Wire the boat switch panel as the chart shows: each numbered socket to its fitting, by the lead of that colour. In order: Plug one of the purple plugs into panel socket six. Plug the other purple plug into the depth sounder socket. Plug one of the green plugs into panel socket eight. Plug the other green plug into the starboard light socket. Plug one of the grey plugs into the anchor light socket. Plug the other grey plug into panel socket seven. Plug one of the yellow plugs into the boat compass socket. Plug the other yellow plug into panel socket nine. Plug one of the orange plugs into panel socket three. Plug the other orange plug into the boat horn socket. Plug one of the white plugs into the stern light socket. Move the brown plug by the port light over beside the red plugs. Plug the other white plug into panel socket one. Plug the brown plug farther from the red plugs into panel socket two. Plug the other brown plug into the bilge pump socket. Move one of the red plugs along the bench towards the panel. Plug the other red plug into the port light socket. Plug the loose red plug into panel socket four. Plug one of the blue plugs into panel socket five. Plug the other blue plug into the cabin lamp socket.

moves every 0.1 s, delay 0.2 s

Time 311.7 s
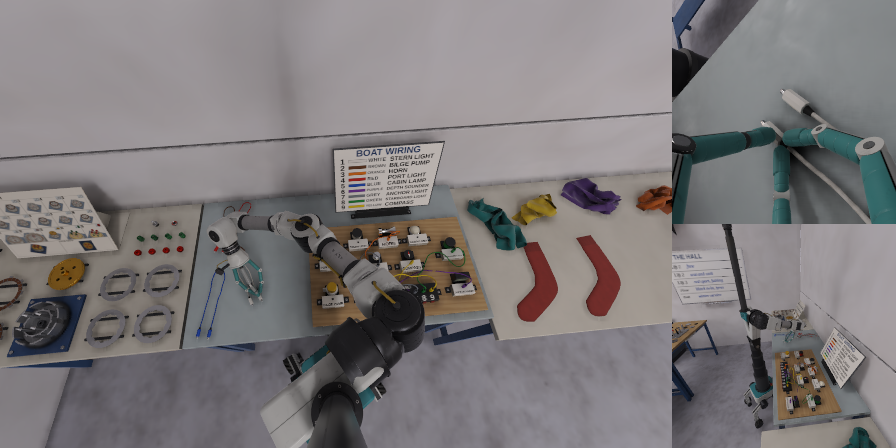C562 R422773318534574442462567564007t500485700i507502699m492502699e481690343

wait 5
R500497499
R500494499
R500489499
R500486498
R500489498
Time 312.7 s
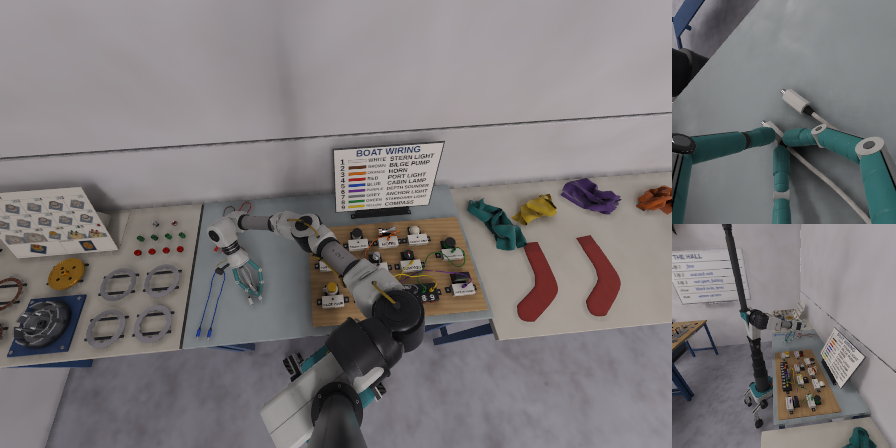C562 R422772318534574442462567564007t500485700i507502699m492502699e481690343

hold
hold
hold
hold
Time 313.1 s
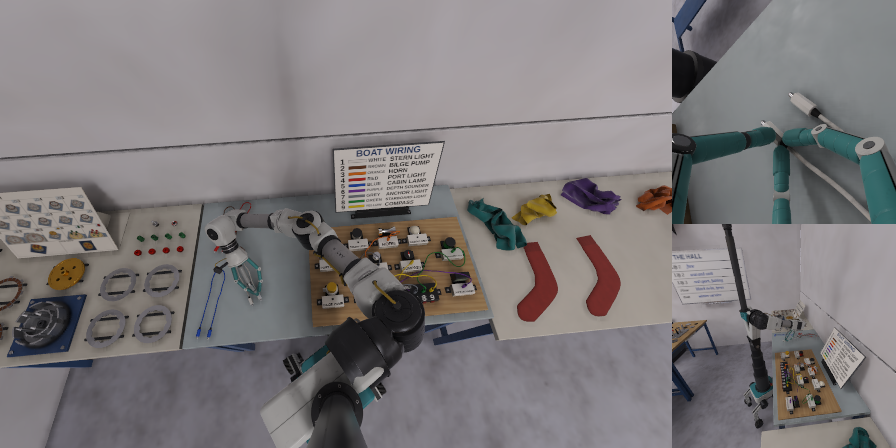C562 R422769318534574442462567564007t500485700i507502699m492502699e482688345

hold
R500499498
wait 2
R500486498502500501500
R500472498504501502500
R500456497509501505500
R502448496514502508500
R502444495518502510500
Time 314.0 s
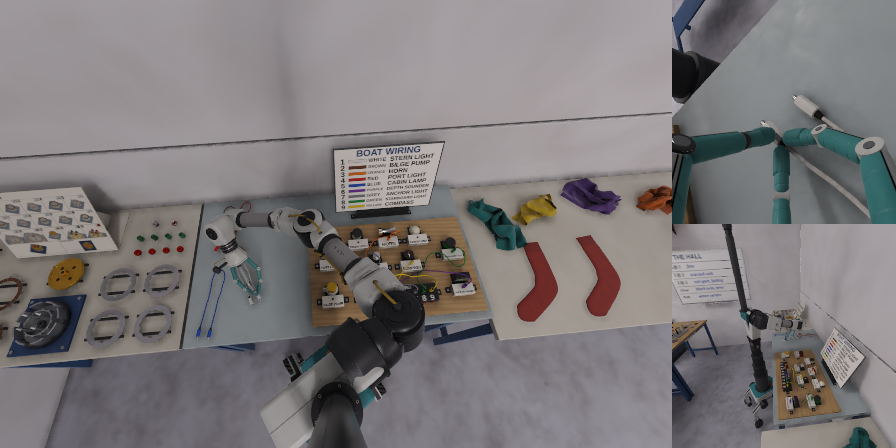C562 R422765318533576444462565565007t500485700i507502699m492502699e484686347

R503442494520503511500e526452527
R503442494520503511500e523449522
R503442495520502511500
R503443496520502511500
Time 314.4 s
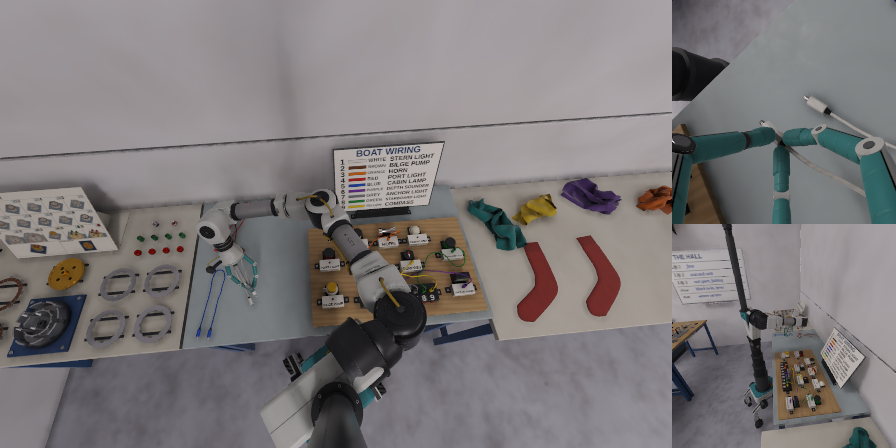C562 R422749318523588459457547577007t500485700i507502699m492502699e493673357

R503444497521502511500
R505445500521503510500
R508450505521503510500
R512468515521503510500
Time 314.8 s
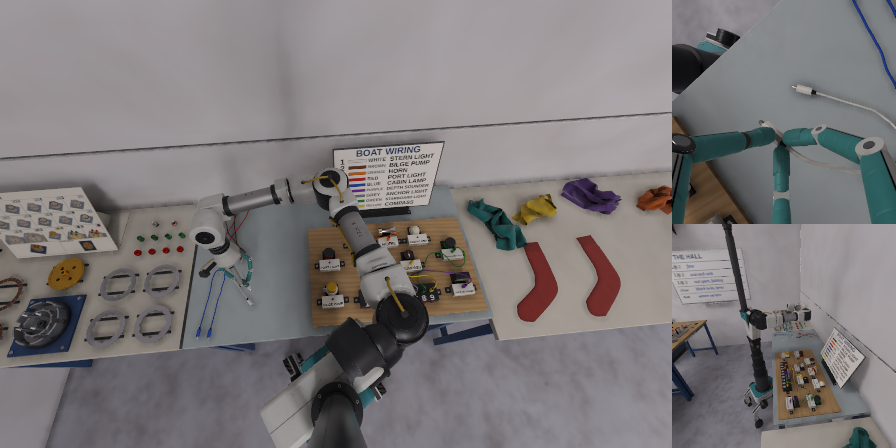C562 R422730318509598481455521587007t500485700i507502699m492502699e498655362

R516490524521502510500
R517512529520502509500
R516521528519502508500
R511518518513501505500
